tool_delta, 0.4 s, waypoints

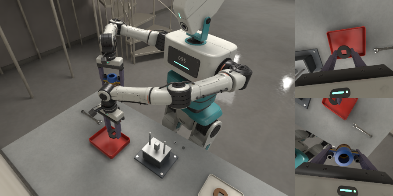R -190 621 880, 0 100 0, -97 0 25, 100. L -165 748 639, 0 100 0, -79 0 61, 56. Base. Camera 1671, 0 63 78, 100 -1 0

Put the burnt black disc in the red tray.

R500499497500500500490 L500499543500501502490 B500500500
